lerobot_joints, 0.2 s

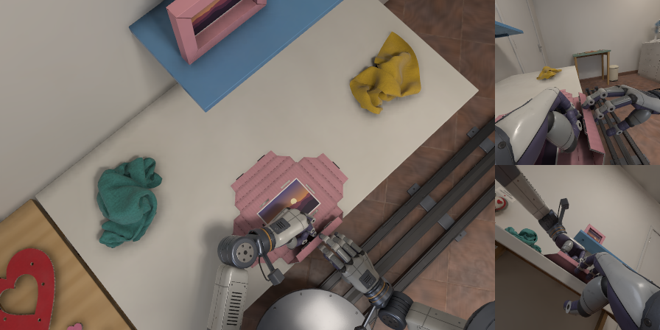R joints -46 20 -18 100 29 51 -22, 285 -200 767, 88 6 -48, 48 3 88, 70, tips 15 9 125, 21 81 126, 3 107 126, -12 81 121, -28 86 109. L joints 25 1 -54 77 80 -61 -37, 340 -198 793, -48 -36 -80, -17 93 -32, 0, tips 21 -44 80, 17 -50 125, 6 -44 74, -10 -40 66, -23 -39 60. Torso joints 721. Base. Camera 390 -26 1816, 18 -16 -97, -67 -75 0
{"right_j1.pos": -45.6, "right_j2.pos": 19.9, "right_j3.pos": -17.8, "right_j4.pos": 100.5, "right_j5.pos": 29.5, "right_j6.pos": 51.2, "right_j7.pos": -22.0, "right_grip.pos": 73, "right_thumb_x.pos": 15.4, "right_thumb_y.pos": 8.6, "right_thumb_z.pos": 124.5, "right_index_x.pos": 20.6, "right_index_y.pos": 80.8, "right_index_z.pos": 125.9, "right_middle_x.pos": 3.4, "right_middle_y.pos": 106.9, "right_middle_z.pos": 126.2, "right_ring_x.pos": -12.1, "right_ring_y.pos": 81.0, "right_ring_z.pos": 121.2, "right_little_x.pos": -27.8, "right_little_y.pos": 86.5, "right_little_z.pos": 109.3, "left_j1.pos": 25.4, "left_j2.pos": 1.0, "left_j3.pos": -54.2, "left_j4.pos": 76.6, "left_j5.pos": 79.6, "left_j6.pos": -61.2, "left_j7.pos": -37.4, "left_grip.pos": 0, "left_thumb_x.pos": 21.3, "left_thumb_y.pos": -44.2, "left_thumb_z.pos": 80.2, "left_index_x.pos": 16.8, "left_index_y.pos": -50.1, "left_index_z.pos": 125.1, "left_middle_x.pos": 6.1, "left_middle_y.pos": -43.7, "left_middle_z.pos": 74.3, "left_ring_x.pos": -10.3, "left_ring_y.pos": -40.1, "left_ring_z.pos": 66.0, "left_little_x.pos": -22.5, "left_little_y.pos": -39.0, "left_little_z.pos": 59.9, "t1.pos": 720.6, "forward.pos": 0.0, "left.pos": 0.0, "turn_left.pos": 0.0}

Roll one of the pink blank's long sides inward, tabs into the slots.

{"right_j1.pos": -44.9, "right_j2.pos": 20.5, "right_j3.pos": -17.6, "right_j4.pos": 101.2, "right_j5.pos": 29.3, "right_j6.pos": 50.2, "right_j7.pos": -22.0, "right_grip.pos": 57, "right_thumb_x.pos": 14.8, "right_thumb_y.pos": 9.0, "right_thumb_z.pos": 124.5, "right_index_x.pos": 23.6, "right_index_y.pos": 114.8, "right_index_z.pos": 118.9, "right_middle_x.pos": 5.8, "right_middle_y.pos": 56.8, "right_middle_z.pos": 117.8, "right_ring_x.pos": -16.0, "right_ring_y.pos": 116.7, "right_ring_z.pos": 115.9, "right_little_x.pos": -27.9, "right_little_y.pos": 86.5, "right_little_z.pos": 109.3, "left_j1.pos": 24.9, "left_j2.pos": 0.4, "left_j3.pos": -55.0, "left_j4.pos": 74.0, "left_j5.pos": 78.6, "left_j6.pos": -60.7, "left_j7.pos": -38.4, "left_grip.pos": 0, "left_thumb_x.pos": 21.3, "left_thumb_y.pos": -44.3, "left_thumb_z.pos": 79.9, "left_index_x.pos": 12.9, "left_index_y.pos": -63.6, "left_index_z.pos": 126.9, "left_middle_x.pos": 6.2, "left_middle_y.pos": -43.7, "left_middle_z.pos": 74.2, "left_ring_x.pos": -10.3, "left_ring_y.pos": -40.1, "left_ring_z.pos": 65.9, "left_little_x.pos": -22.3, "left_little_y.pos": -38.8, "left_little_z.pos": 60.7, "t1.pos": 719.7, "forward.pos": 0.0, "left.pos": -0.1, "turn_left.pos": 0.0}
